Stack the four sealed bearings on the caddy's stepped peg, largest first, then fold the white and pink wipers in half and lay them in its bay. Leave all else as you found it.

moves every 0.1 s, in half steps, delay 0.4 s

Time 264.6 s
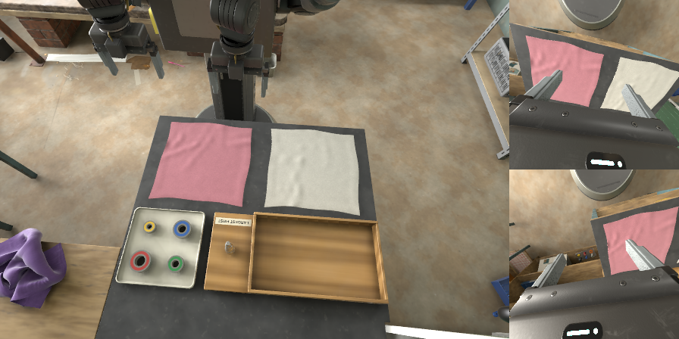C563 R428630388500600500600500493110e366553398 L493634378500600500600500493110e555553379

hold
B501500505
B502500519
L502500499 B504500537
R504500499 B506500552
R506500498 B507500561
B507500563
L501500502 B506500558
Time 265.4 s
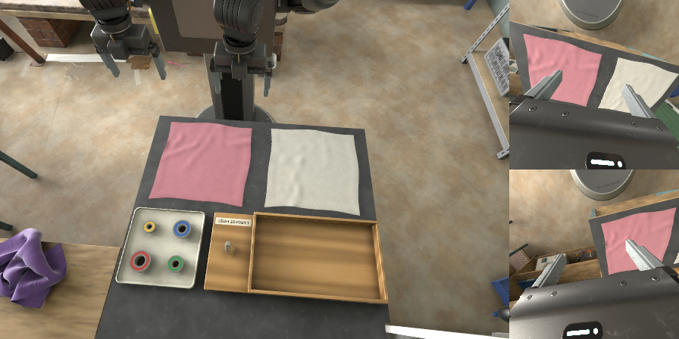C563 R430630386500600500600500495110e368553396 L495634378500600500600500495110e557553380

B505500548
B504500533
B502500515
R496500501 L496500499
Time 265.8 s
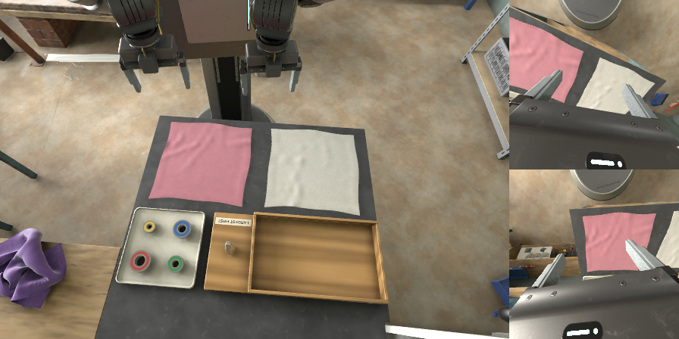C563 R446630377500600500599500512110e383553376 L512634380500600500599500512110e572553393

L496498499
hold
hold
hold
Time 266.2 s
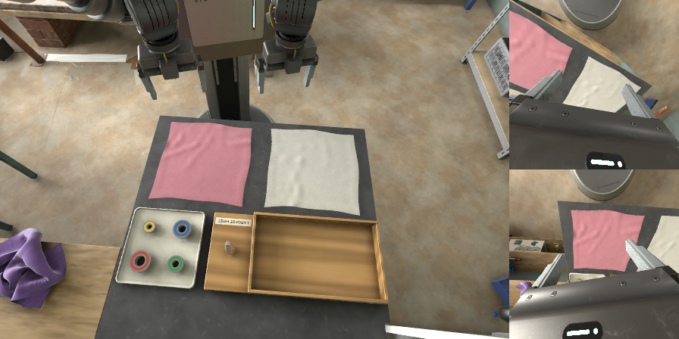C563 R457630373500600500597500523110e394553365 L522634383500600500597500523110e580553403

R499504492502510499460e496496506
R495508481504522499460e489490510
R491512465508542497460e481492511
R489518447509562495500e477510500
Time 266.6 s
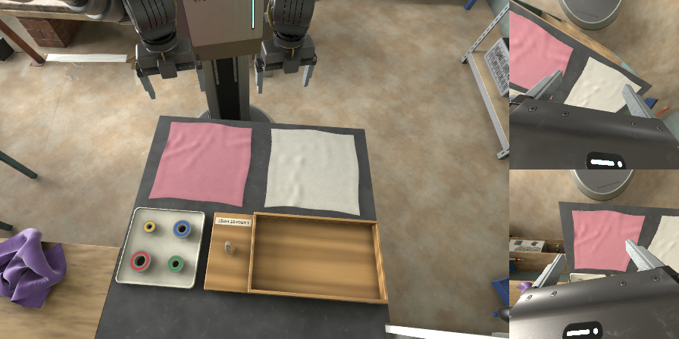C563 R456630373500600500597500523110e394553365 L521634383500600500597500523110e580552402

R488524432511576494473e471532485
R488528426513586495500
R487530424513588495500
R486528422511588494500
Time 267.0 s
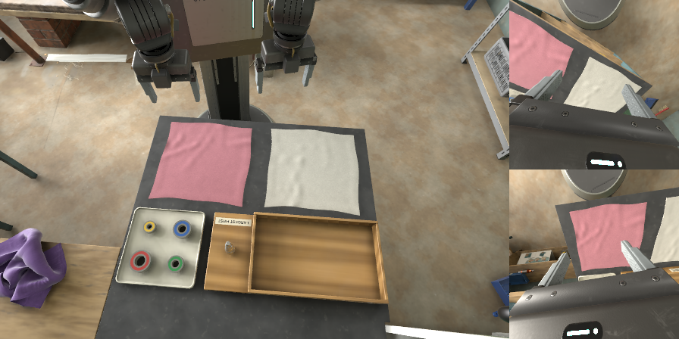C563 R455632369501600503600499505095e391552367 L521634383500600500597500523110e580552402

R486526422510590492500
R488524419507588491500
R487522417504588488500e468538495
R488520415500588487500
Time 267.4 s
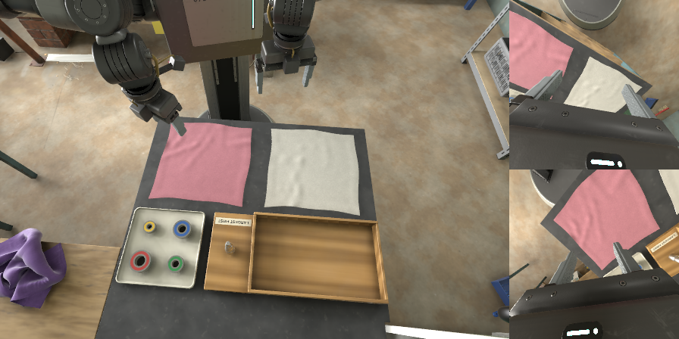C563 R452638351511599510579498439068e385560362 L521634383500600500597500523110e580552402

R488518415497588486500
R487518413496588484500
R488518415496588484500
R486520416496588484500
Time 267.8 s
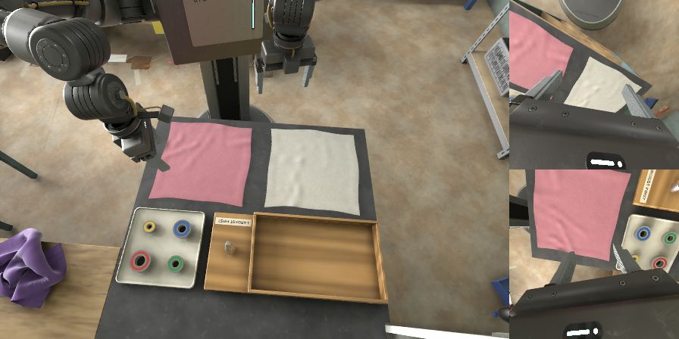C563 R449643336522597506532499405068e378570359 L521634383500600500597500523110e580553402

R483524413495582487500e500524489
R482526409492576490500
R482532404491570493500
R480538405489564493500
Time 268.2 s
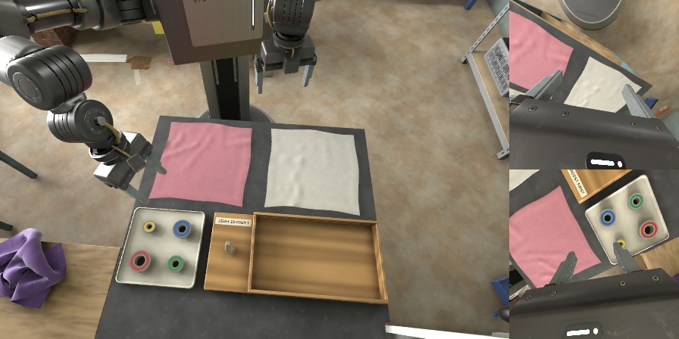C563 R446648315530594485459498409068e373578358 L521634383500600500597500523110e580553402

R480538411490558495500
R483532423492550496500
R490522444493538498500
R496514465493522498500
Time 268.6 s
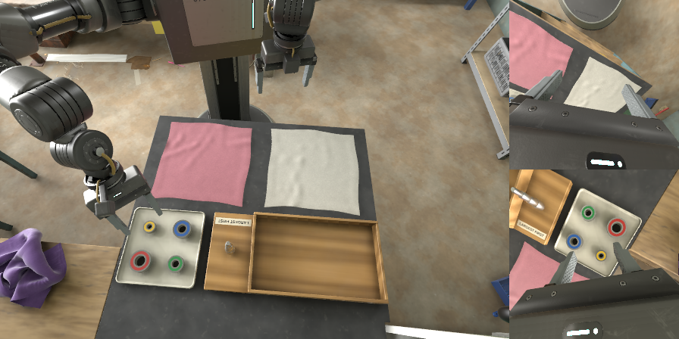C563 R442654298524592468420500440068e375584355 L521634383500600500597500523110e580552402

R499508485496510499500
R501504496
R503502501
R503502501
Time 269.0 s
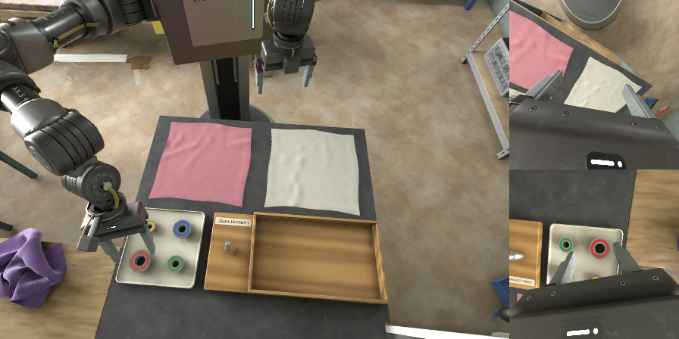C563 R438661281512589456403500474068e383589350 L521634383500600500597500523110e580552402

hold
hold
R497518499
R497538497
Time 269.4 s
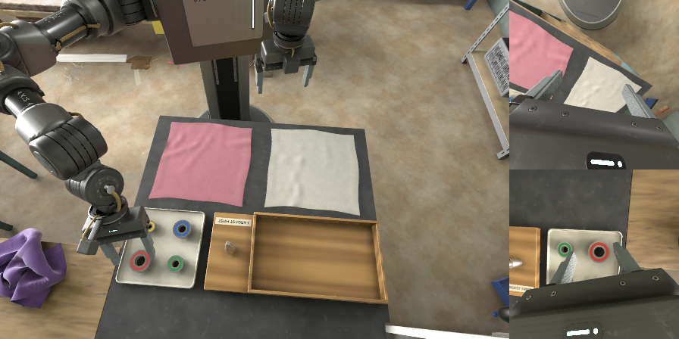C563 R437663279510588454402500479068e384591349 L521634383500600500597500523110e580552402

R496552495
R494554496
R495544498
R497530499
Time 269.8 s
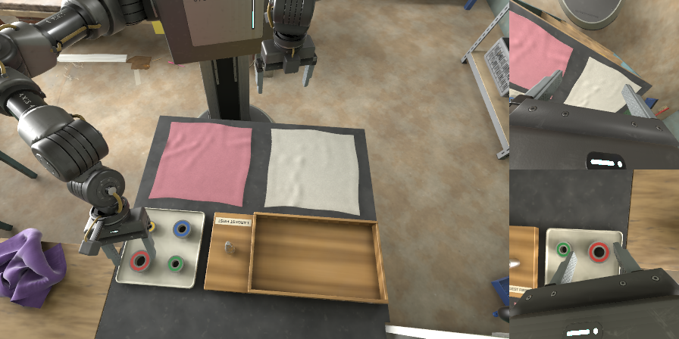C563 R437665279510588454402500478068e384592349 L521634383500600500597500523110e580552402

R500514500
hold
hold
R501500502500500500460
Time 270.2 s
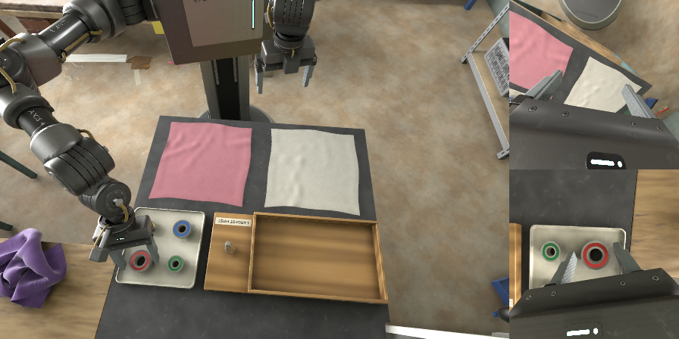C563 R436676278510588454402500478068e384598348 L521634383500600500597500523110e580552402

R501500502500500500460
R500500500500500500460
R500500500500500500460
R500500500500500500490
R500500500500500500490
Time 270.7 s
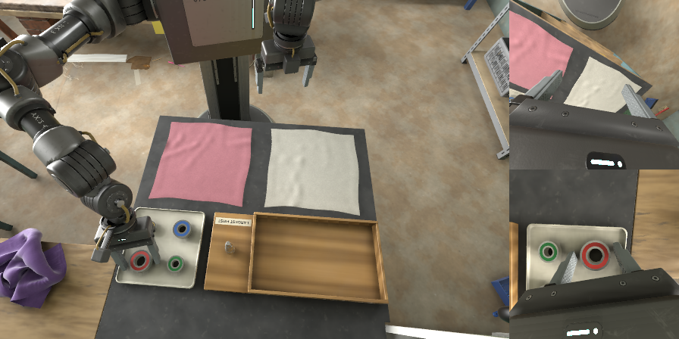C563 R436677278510588454402500478064e384599348 L521634383500600500597500523110e580552402

R500500500500500500490
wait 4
R500484500
R500466500
R503436501
R509414501
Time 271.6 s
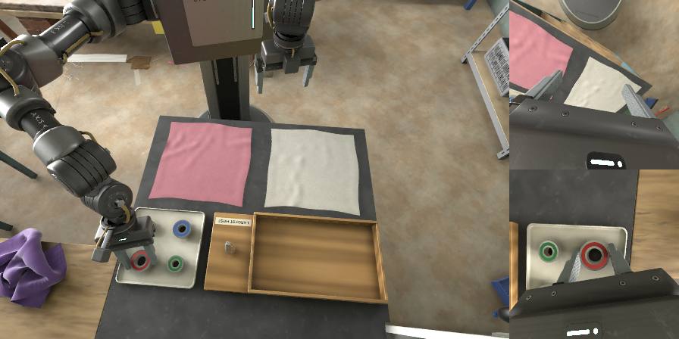C563 R436677278510588454402500478050e384599347 L521634383500600500597500523110e580552402

R527406505
R550416509
R576442510
R594468512
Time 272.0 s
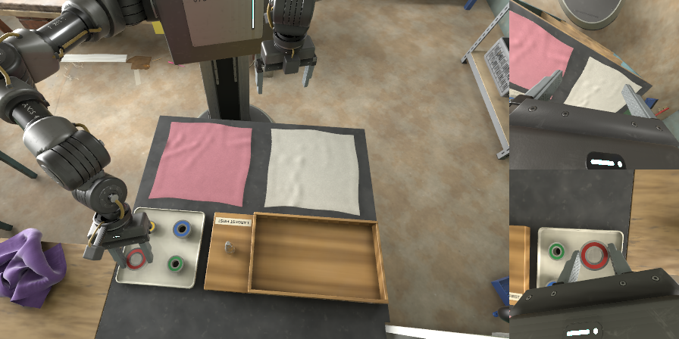C563 R436667278510588454402500478050e384595348 L521634383500600500597500523110e580552402

R603490513
R603500513e588492489
R604504515e589496493
R602502516e590498497
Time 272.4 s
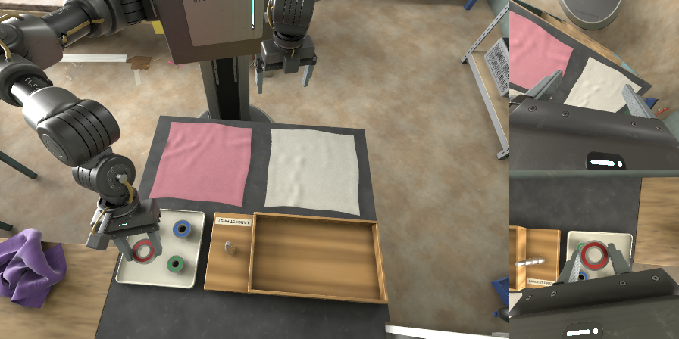C563 R449652280510588454402500478050e392586348 L521634383500600500597500523110e580552402

R599502515
R595502514
R570502511
R543500508
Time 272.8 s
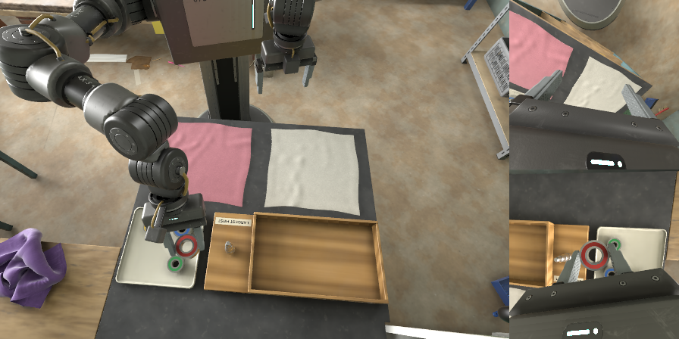C563 R471652283510588454402500479050e411584346 L521634383500600500597500523110e579552402

R518502504
R503504501
R498504501
R500502500
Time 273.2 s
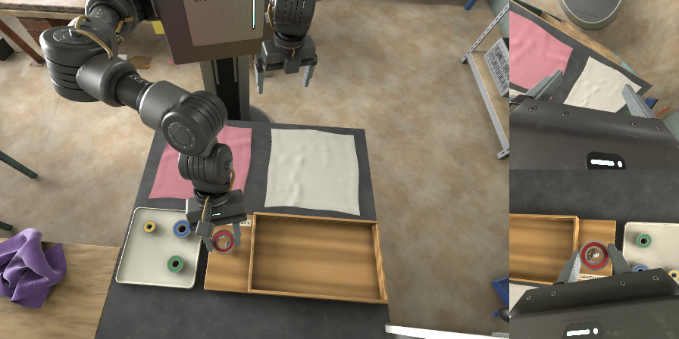C563 R489653286510588454402500478050e429585346 L521634383500600500597500523110e579552402

hold
hold
hold
R498516501
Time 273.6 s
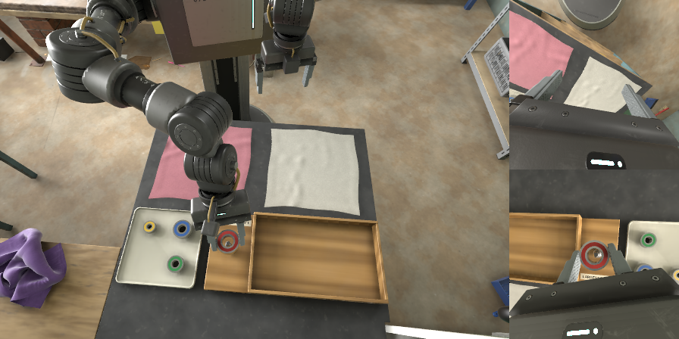C563 R490654286510588454402500478050e431585347 L521634383500600500597500523110e580552402

R497536499
R497556499
R500564500
R501552502
R498534501
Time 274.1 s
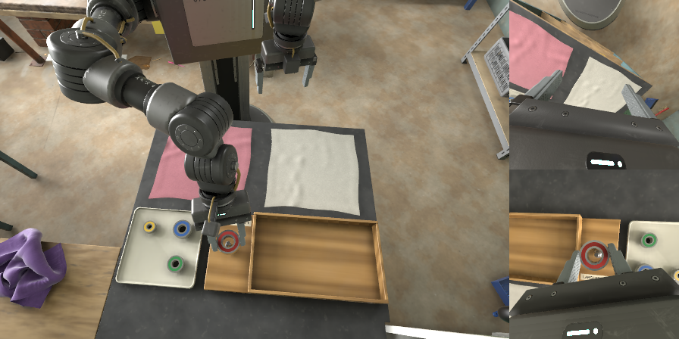C563 R491655286510588454402500478050e431586346 L521634383500600500597500523110e580552402

R498524501
R500522500
R500524500
R500522500
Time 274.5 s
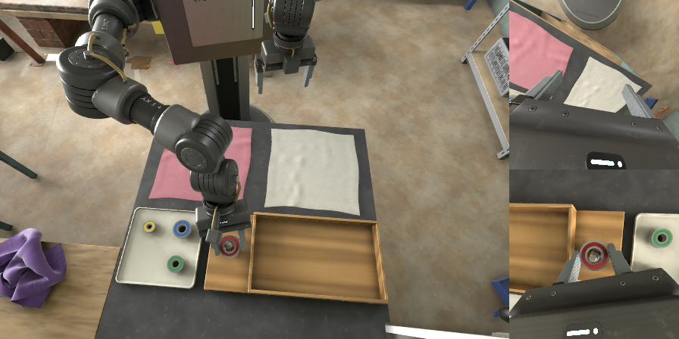C563 R491667286510588454402500478050e431594344 L521634383500600500597500523110e580552402

R500512500
hold
hold
R500502500500500500515
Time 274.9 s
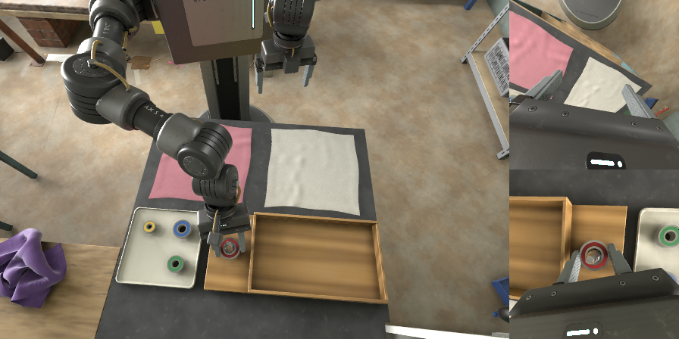C563 R490672286510588454402500478050e430597344 L521634383500600500597500523110e580552402

hold
hold
hold
hold
hold
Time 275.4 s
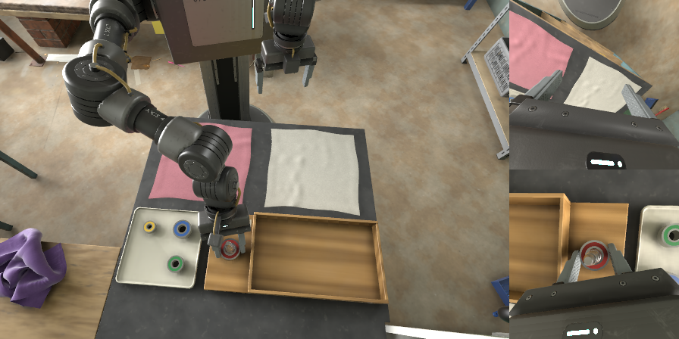C563 R490674286510588454402500478050e430598344 L521634383500600500597500523110e580552402

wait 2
R500486500
R500468500
R500440500
R499418503500500500497
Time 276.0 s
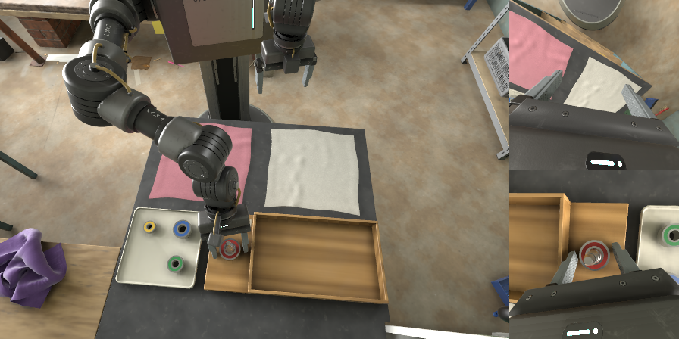C563 R490674286510588454402500478065e430598344 L521634383500600500597500523110e580552402

R485410506
R469422514e466444510
R441460524
R416496533
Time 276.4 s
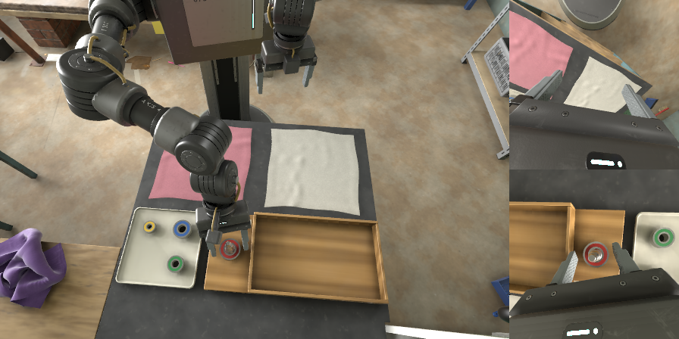C563 R490665286510588454402500478065e430594344 L521634383500600500597500523110e580552402

R408522534502502499500
R412534534
R426550531
R441560526
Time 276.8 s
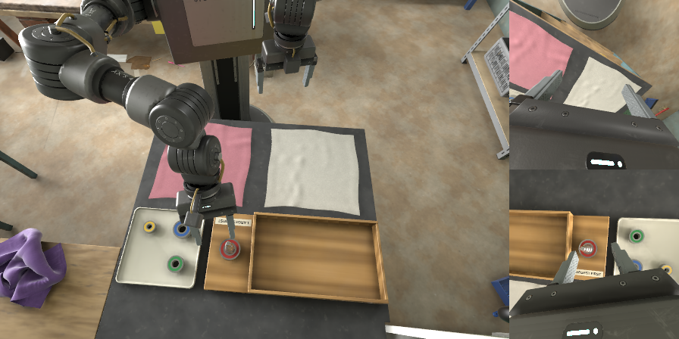C563 R481652290510588454402500478062e422584346 L521634383500600500597500523110e580553402

R459552517
R476538509
R491518503
hold
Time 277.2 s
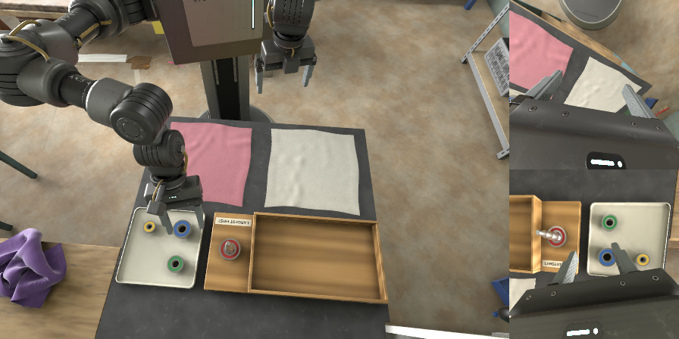C563 R463661297510588454402500479062e401587346 L521634383500600500597500523110e580552402

hold
hold
R500512500
R500522500
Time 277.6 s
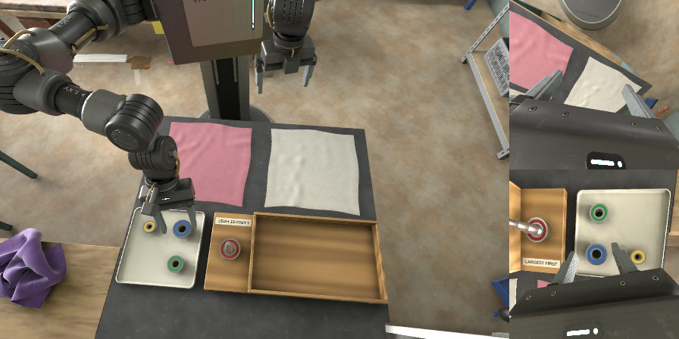C563 R459668298510588454402501479062e395592346 L521634383500600500597500523110e580552402

R500530500
R500530500e503512497
R500526500
R500520500
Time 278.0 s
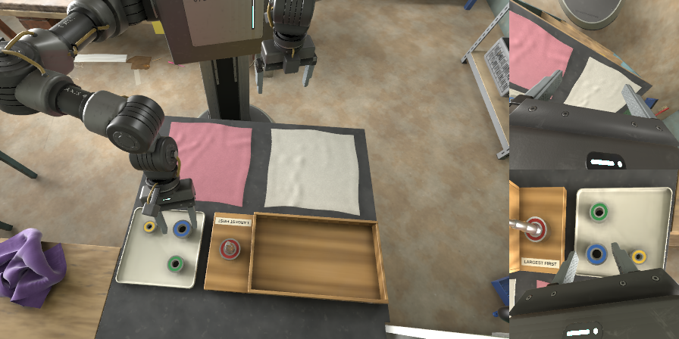C563 R459670299510588455402500479062e395593345 L521634383500600500597500523110e580552402

R500512500
hold
hold
R501498502500500500460
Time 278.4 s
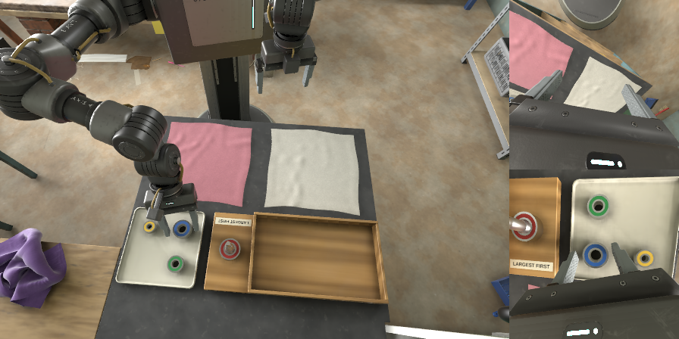C563 R459675298510588454402500479062e396596345 L521634383500600500597500523110e580552402

R501500502500500500460
R500500500500500500460
R500500500500500500460
R500500500500500500490
R500500500500500500490
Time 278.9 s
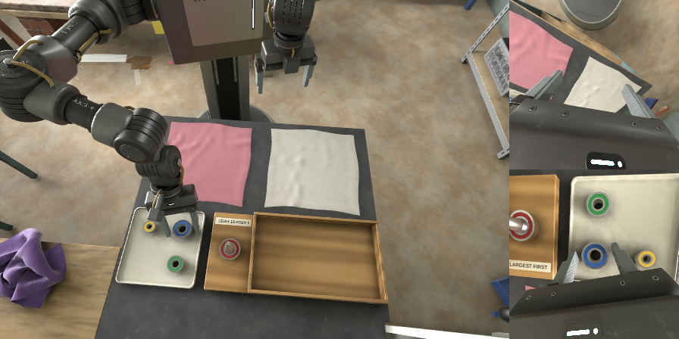C563 R459676298510588454402500479062e396597344 L521634383500600500597500523110e580552402

R500500500500500500490
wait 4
R500484500
R500464500
R502434499
R510412498
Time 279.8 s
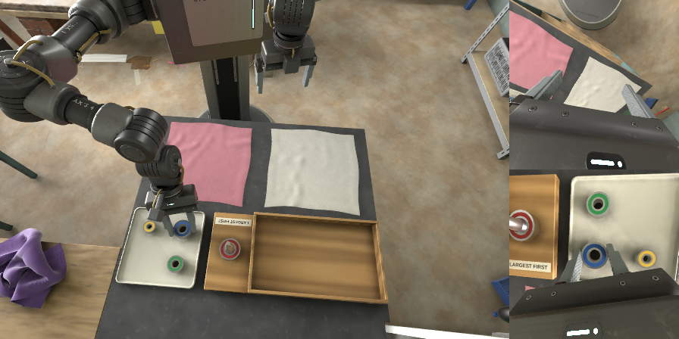C563 R459676298510588454402500479045e396597344 L521634383500600500597500523110e580552402

R530406489e535428513
R552418479e562430511
R574448471e584460503
R591476464e601486497
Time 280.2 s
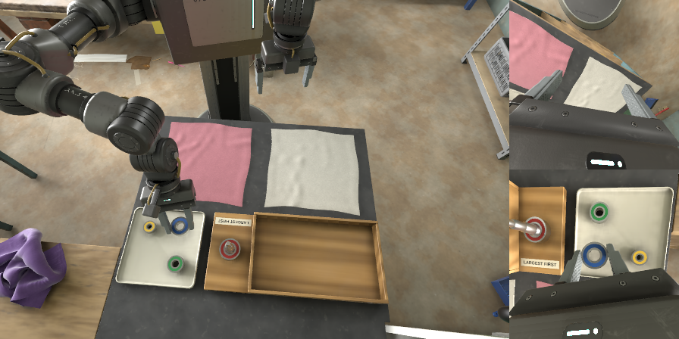C563 R459667298510588454402500479045e396593345 L521634383500600500597500523110e580552402

R594496461
R587504464
R567504473
R543502484
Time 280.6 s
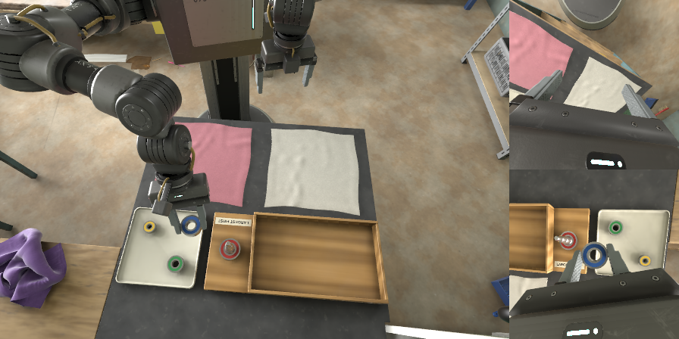C563 R472652293510589455402500479045e407580347 L521634383500600500597500523110e579553402

R519504493
R504506499
hold
R500502500
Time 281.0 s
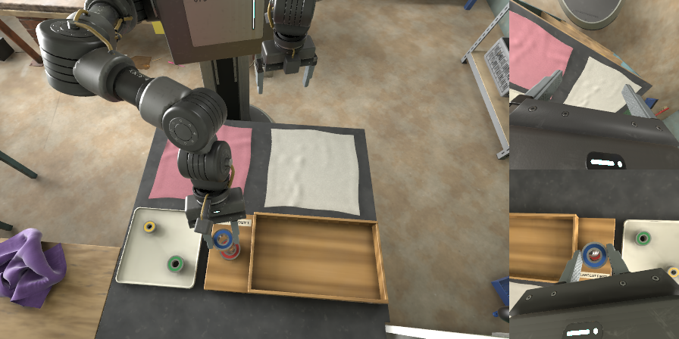C563 R489652286510589455402500479045e429582347 L521634383500600500597500523110e579552402

hold
hold
hold
R498512501
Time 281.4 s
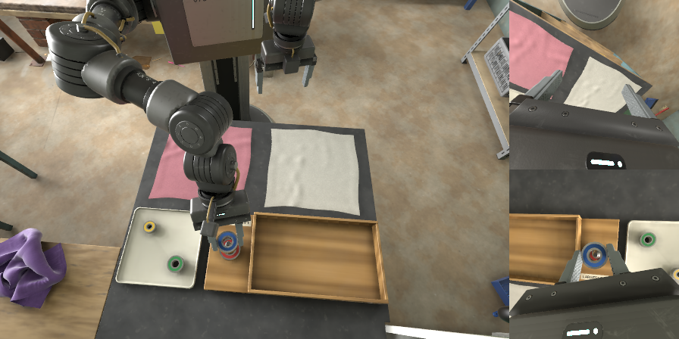C563 R490653286510588454402500479045e432583347 L521634383500600500597500523110e580552402

R498526501
R500540500
R500544500
R500536500
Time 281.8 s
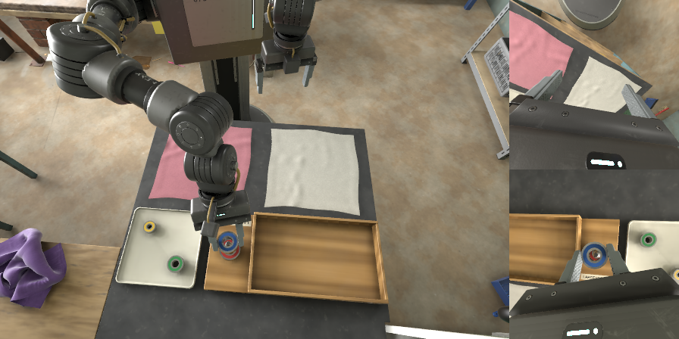C563 R490654286510588454402500479045e432583347 L521634383500600500597500523110e580552402

R498522501
R499518503
R501520502
R500522500
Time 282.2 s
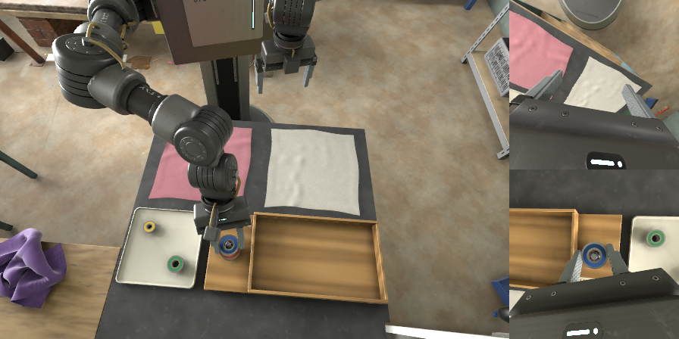C563 R490661286510589455402500479045e431588346 L521634383500600500597500523110e580552402

R500518500
R500510500
hold
hold
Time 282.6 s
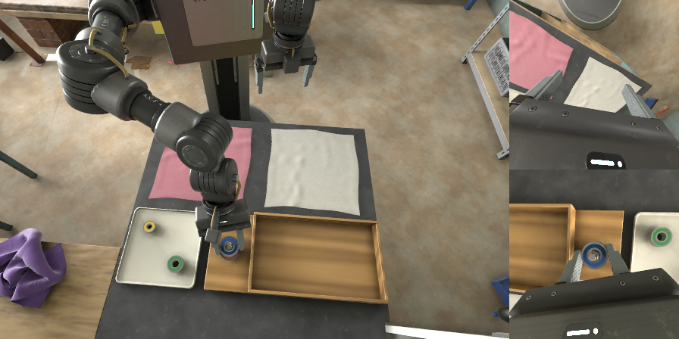C563 R490667286510588454402500479045e431591345 L521634383500600500597500523110e580552402

hold
R500502500500500500515
hold
hold
hold
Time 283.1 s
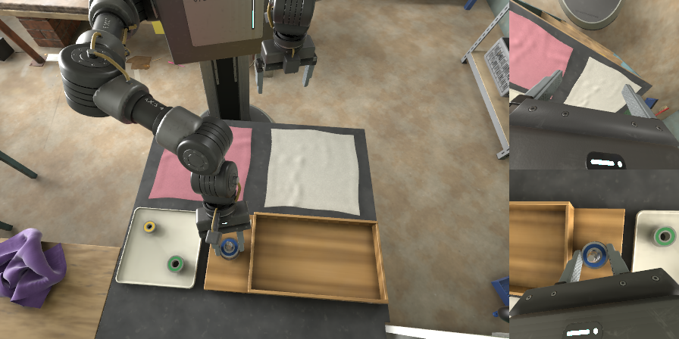C563 R490669286510588454402500479045e431593345 L521634383500600500597500523110e580552402

hold
hold
hold
hold
R500482500
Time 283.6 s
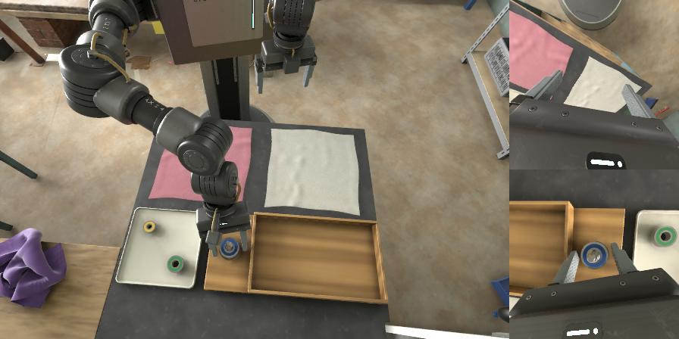C563 R490669286510588454402500479060e431593345 L521634383500600500597500523110e580553402

R500460500
R498430501
R487414498500500500496
R453436487
R417480477
R398512471
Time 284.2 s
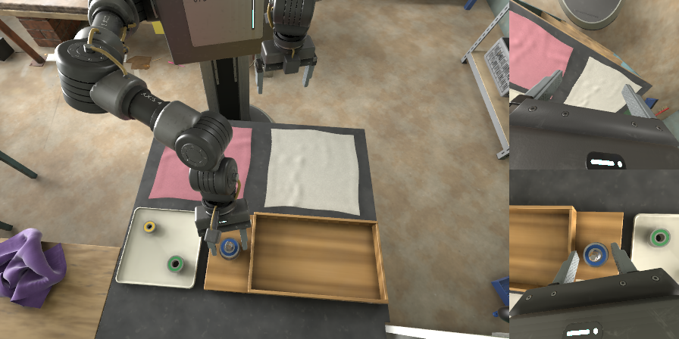C563 R490663286510588454402500479060e431590345 L521634383500600500597500523110e580552402

R398530471e415510495
R410550475
R427562482
R451558488
